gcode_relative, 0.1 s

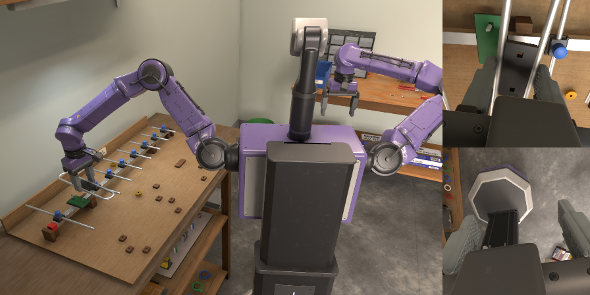R 381 -188 300, 0 0 -100, 0 -100 0, 94. L 121 708 125, 1 -1 -100, 89 -45 1, 47. Base. Camera -814 158 859, 85 6 -52, 7 -100 -1

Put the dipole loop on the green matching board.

T2 G91 G1 X-4.7 Y4.4 Z-0.4 A0.1 B0.0 C0.8 S36.6
